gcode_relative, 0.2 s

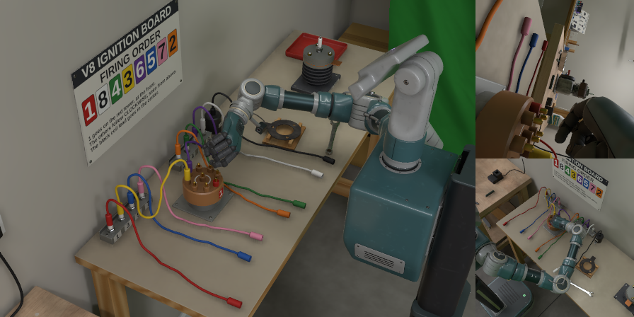R 558 -97 122, 57 69 -45, -75 66 7, 13, tips 17 28 107, 18 66 108, 6 44 74, -10 40 66, -21 39 60. Base. Camera -128 1003 1209, 36 -68 -64, -88 -48 0

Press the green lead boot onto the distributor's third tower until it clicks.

G91 G1 X-22.6 Y-12.2 Z-0.5 A-4.7 B9.3 C-5.9 S12.9
